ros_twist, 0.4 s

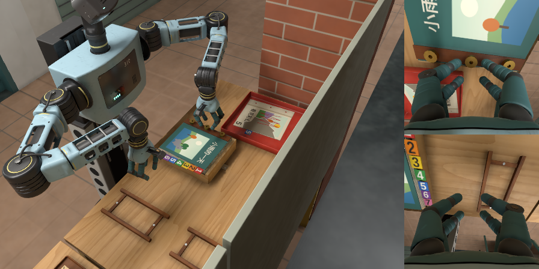R 341 -199 150, 0 0 -100, 8 -100 0, 31, tips 19 -24 131, 19 23 131, -19 24 131, -19 -23 131. L 384 145 97, 0 -1 -100, -100 -6 0, 33, tips 19 24 131, 19 -25 131, -19 -23 131, -19 23 131. Base. Camera 901 -709 1048, -38 59 -71, 86 50 -5

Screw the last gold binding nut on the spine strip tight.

right_twist: {linear: {x: 0.000, y: 0.000, z: 0.000}, angular: {x: 0.00, y: 0.00, z: 0.00}}
right_gripper: {position: 0.031}
right_thumb: {thumb_x: 0.000, thumb_y: 0.000, thumb_z: 0.000}
right_index: {index_x: 0.000, index_y: 0.000, index_z: 0.000}
right_middle: {middle_x: 0.000, middle_y: 0.000, middle_z: 0.000}
right_ring: {ring_x: 0.000, ring_y: 0.000, ring_z: 0.000}
left_twist: {linear: {x: -0.031, y: -0.025, z: 0.000}, angular: {x: 0.00, y: 0.00, z: 2.18}}
left_gripper: {position: 0.034}
left_thumb: {thumb_x: 0.000, thumb_y: 0.000, thumb_z: 0.000}
left_index: {index_x: 0.000, index_y: 0.000, index_z: 0.000}
left_middle: {middle_x: 0.000, middle_y: -0.003, middle_z: 0.000}
left_ring: {ring_x: 0.000, ring_y: 0.000, ring_z: 0.000}
cmd_vel: {linear: {x: 0.000, y: 0.000}, angular: {z: 0.000}}
